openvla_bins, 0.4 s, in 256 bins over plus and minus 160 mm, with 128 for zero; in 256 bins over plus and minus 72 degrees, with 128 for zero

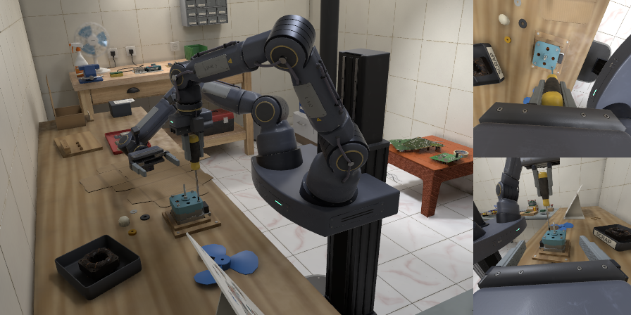R -246 32 1293, 63 33 -70, -78 27 -56, 110. L -119 -10 1126, 5 93 38, 83 -25 50, 29. Base. Camera 640, -5 -92 -38

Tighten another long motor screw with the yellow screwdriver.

128 128 128 128 128 128 255 124 120 123 128 116 124 0 128 128 128
